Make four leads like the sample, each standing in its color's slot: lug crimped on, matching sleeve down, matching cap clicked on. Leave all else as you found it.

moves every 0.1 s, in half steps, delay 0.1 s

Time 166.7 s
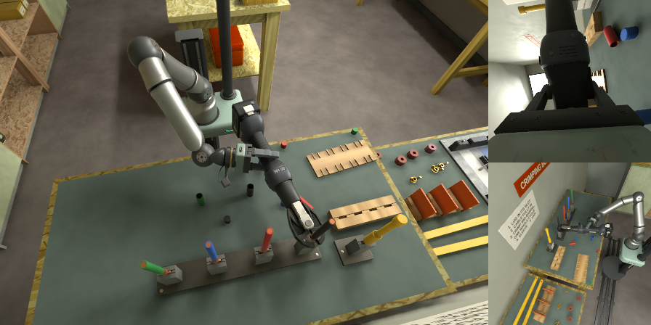C558 R530674355600505493495600506078e426625424

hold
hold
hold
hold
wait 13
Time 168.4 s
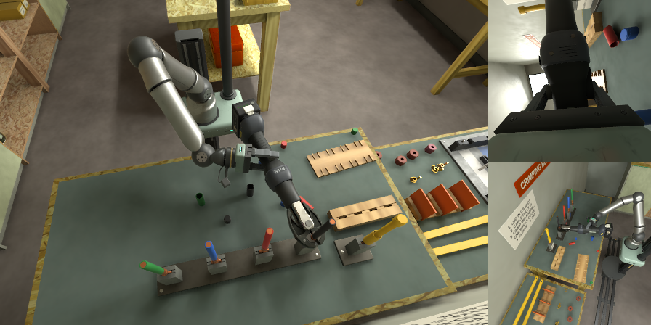C558 R530674355600505493495600506078e426625424

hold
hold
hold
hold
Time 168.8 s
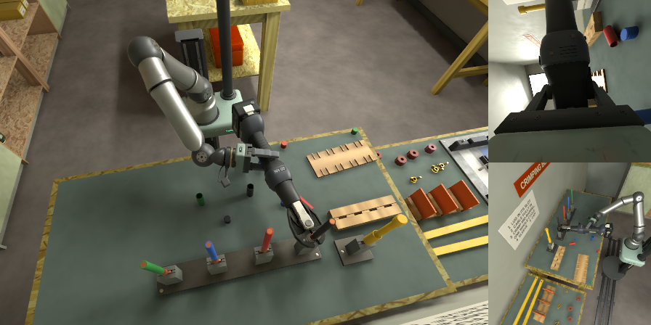C558 R530674355600505493495600506078e426625424

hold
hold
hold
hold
